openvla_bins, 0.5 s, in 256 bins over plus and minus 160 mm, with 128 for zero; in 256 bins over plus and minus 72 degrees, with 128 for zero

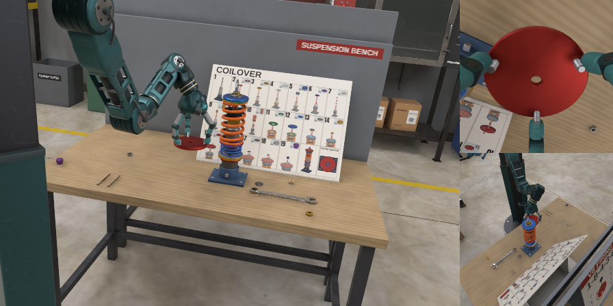R -130 -53 1472, -8 92 38, -97 -17 20, 98, tips 0 -57 153, 49 29 152, -49 28 152. Base. Camera 692, 9 -92 -37

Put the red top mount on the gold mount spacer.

150 46 127 133 126 113 143 128 128 129 128 128 129 128 128 129 128 128 128
